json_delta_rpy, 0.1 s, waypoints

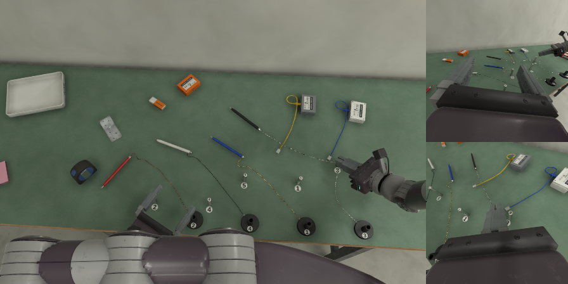R 485 -42 940, 45 69 -57, 84 -55 0, 2. L 191 367 1036, 97 -23 -7, -23 -97 -6, 94. Camera -10 176 1922, 40 15 -90, 33 -94 -2

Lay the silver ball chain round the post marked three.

{"right": {"position": {"x": 38.2, "y": -17.0, "z": -12.8}, "rotation": {"roll": -0.3, "pitch": -0.1, "yaw": -1.1}, "grip": 0.06}, "left": {"position": {"x": 0.7, "y": 0.7, "z": -0.5}}}
